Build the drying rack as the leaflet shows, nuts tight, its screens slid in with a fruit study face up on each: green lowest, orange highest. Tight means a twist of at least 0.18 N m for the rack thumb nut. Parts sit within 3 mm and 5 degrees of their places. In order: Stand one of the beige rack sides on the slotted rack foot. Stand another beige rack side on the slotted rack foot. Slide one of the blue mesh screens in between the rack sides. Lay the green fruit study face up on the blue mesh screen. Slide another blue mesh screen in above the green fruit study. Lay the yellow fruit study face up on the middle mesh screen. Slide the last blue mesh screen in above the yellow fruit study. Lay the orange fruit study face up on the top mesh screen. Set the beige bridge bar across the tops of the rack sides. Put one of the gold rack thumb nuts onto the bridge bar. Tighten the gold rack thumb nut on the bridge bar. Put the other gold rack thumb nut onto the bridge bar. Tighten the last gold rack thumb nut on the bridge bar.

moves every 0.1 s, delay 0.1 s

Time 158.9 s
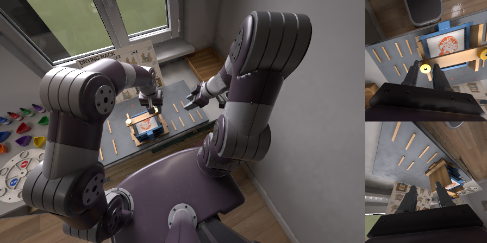C564 R505642344445582513476500403048e532537298 L464652340500600500401500487036e455553285

L499499499500442500500
L499499498500442500500
L500499498500442500500
L500499499500442500500
L500499499500441500500
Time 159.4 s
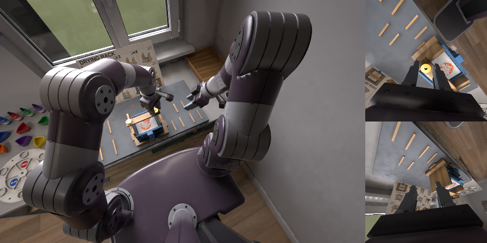C564 R505642344445582513476500403048e532537298 L464652339500600500466500406036e455552285

L499500499500442500500
L499500499500445500500
L499499499500464500500
L500499499500485500464
hold
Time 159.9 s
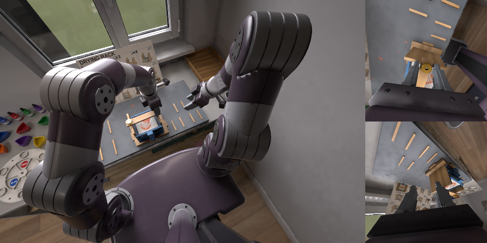C564 R505642344445582513476500403048e532537298 L464652340500600500557500418036e455553285

hold
hold
L499499499500503500500
L499499499501522500500
L499499499501545500500
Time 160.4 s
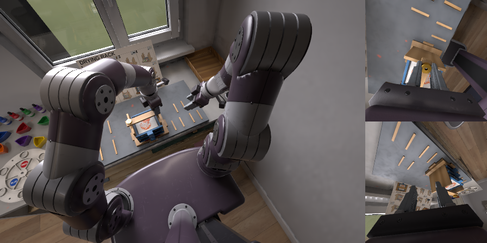C564 R505642344445582513476500403048e532537298 L464652340500600500558500419024e455553285

L500499499501556500500
L500499499500558500500
L499499499500559500500
L499499499500559499500
L500499499500559499500
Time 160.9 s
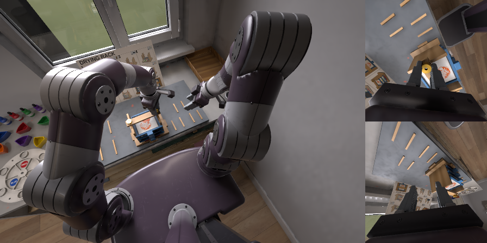C564 R505642344445582513476500403048e532537298 L464652340500600500466500406024e455553285

L500499499500558500500
L500499499501558500500
L499499498501559500500
L499499499500559500500
L499499499500558500500
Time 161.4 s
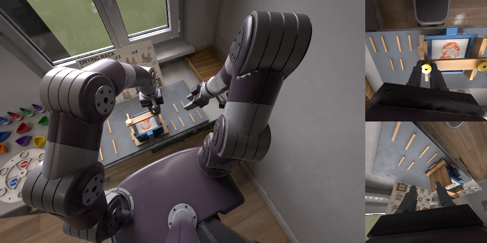C564 R505642344445582513476500403048e532537298 L464652340500600501401500487024e455552285

L500499499500558500500
L500499498500558500500
L500499498500559500500
L499499499500559500500
L499499499500559500500
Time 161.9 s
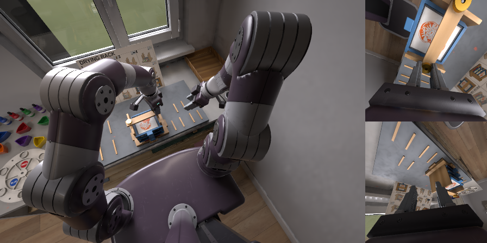C564 R505642344445582513476500403048e532537298 L464652340500600500442500582024e455553285

L499499498500558500500
L500500498500558500500
L500500498500559500500
L499500499500559500500
L499499499500558500500
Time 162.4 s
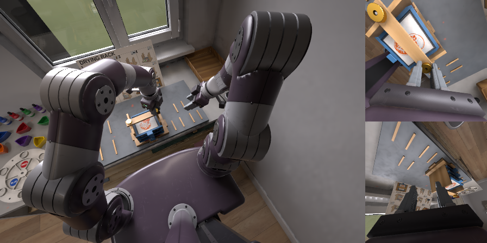C564 R505642344445582513476500403048e532537298 L464652340500600500546500589024e455553285

L499499499500558500500
L499499499500556500500
L499499499500537500500
L499499499500514500500
hold
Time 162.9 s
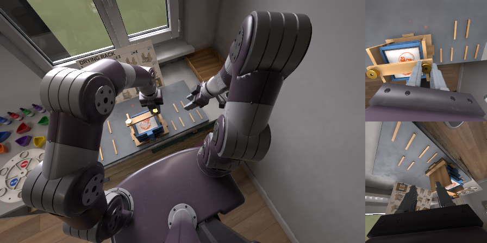C564 R505642344445582513476500403048e532537298 L464652340500600500599499513024e455553285

hold
L499499499500500500512
hold
L500500499500497500500
L500500499500478500500
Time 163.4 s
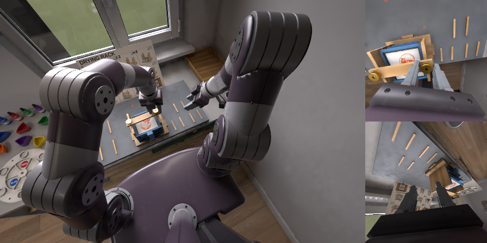C564 R505642344445582513476500403048e532537298 L464652340501600500599499511036e455553285

L500499498499456500500
L499498498499444500500
L499499499500442501500
L500499499500441501500
L500499499499441500500
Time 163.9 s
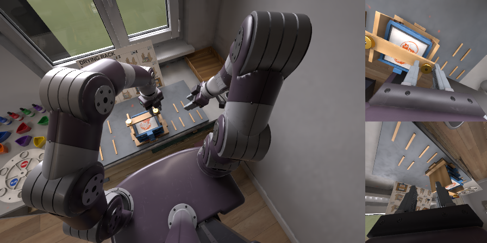C564 R505642344445582513476500403048e532537298 L464652340500600500565500576036e455553285

L500499499499441500500
L499499499500441500500
L500499498500442500500
L500499498500442500500
L500499499499441500500
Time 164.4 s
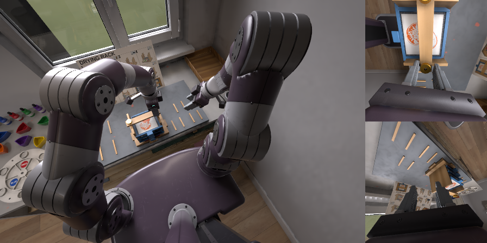C564 R505642344445582513476500403048e532537298 L464652340500600500462500592036e455553285

L499499499499441500500
L499499499500442500500
L499499498500442500500
L500499498500441500500
L500499499499442500500
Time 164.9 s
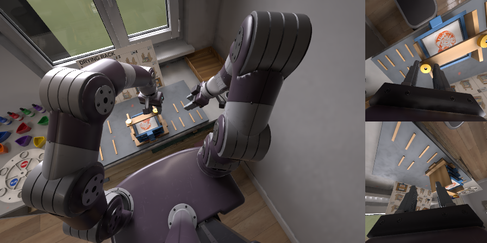C564 R505642344445582513476500403048e532537298 L464652339500600500400500509036e455552285

L500499499499442500500
L499499499500441500500
L499499499500441500500
L500499499500442500500
L500499499500442500500
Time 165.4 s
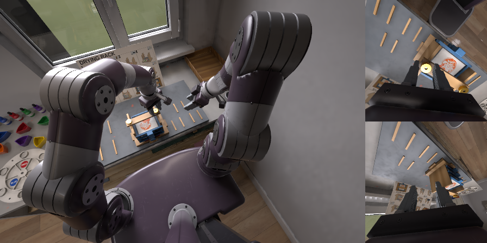C564 R505642344445582513476500403048e532537298 L464652340500600500447500415036e455553285

L500499498500441500500
L499500498500441500500
L499500499500444500500
L500499499500464500500
L500499499500486500464
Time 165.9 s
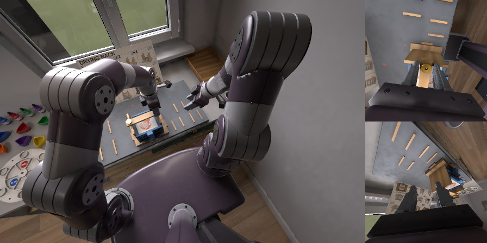C564 R505642344445582513476500403048e532537298 L464652340500600500549500413036e455553285

hold
hold
hold
L499499499500503500500
L499499499500522500500
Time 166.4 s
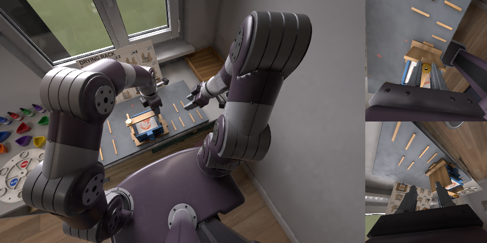C564 R505642344445582513476500403048e532537298 L464652340500600500560500420024e455553285

L499499499501545500500
L500499499501556500500
L500499499500558500500
L500499499500558500500
L500499499500559500500
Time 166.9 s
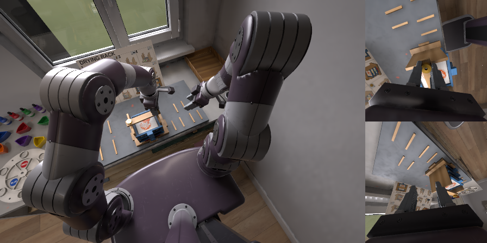C564 R505642344445582513476500403048e532537298 L464652340500600500487500401024e455553285

L500499499500559500500
L499499499500558499500
L499499499500559499500
L500499499500559500500
L500499499500559500500
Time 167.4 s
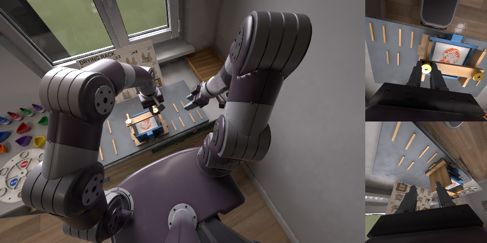C564 R505642344445582513476500403048e532537298 L464652340501600500406501465024e455553285

L500499499500558500500
L499499499500558500500
L499499498500559500500
L499499498501559500500
L500500498501558500500
